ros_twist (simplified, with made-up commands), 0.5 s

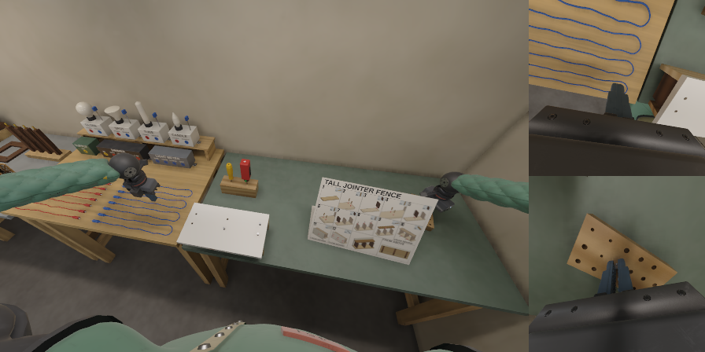R 714 -727 45, 0 0 -100, 92 39 0, 6. L 606 505 184, 9 -1 -100, -11 -99 0, 0. Base. Camera 141 5 863, 67 4 -74, 7 -100 0

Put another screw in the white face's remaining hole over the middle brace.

right_twist: {linear: {x: 0.001, y: 0.000, z: 0.041}, angular: {x: 0.00, y: 0.00, z: 0.00}}
right_gripper: {position: 0.000}
left_twist: {linear: {x: 0.000, y: 0.000, z: 0.000}, angular: {x: 0.00, y: 0.00, z: 0.00}}
left_gripper: {position: 0.000}
cmd_vel: {linear: {x: 0.000, y: 0.000}, angular: {z: 0.000}}
